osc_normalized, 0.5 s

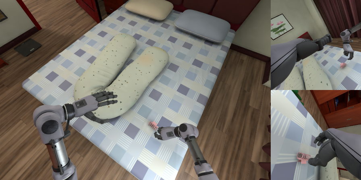R 365 -222 479, 51 16 -85, -32 95 -1, 58, tips 15 11 124, 24 84 126, 5 83 125, -11 40 66, -27 38 60. L 451 105 830, 6 -40 -91, -40 83 -39, 55, tips 92 -65 76, 28 -129 111, 5 -141 113, -19 -136 106, -42 -113 95. Base. Head -10 61. Camera 225 -12 1403, 48 -9 -87, -18 -98 0

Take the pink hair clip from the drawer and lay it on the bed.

[0.303, 0.051, 0.181, -0.009, 0.039, 0.436, -0.50, 0.000, -0.023, 0.000, 0.002, 0.017, 0.000, 0.000, 0.023, 0.000, 0.000, 0.000, 0.000, 0.000, 0.000, 0.000, 0.000, 0.000, 0.000, 0.000, 0.000, 0.000, -0.14, 0.000, 0.000, 0.000, 0.000, 0.000, 0.000, 0.000, 0.000, 0.000, 0.000, 0.000, 0.000, 0.000, 0.000, 0.000, 0.000, 0.000, 0.000, 0.000, 0.000]
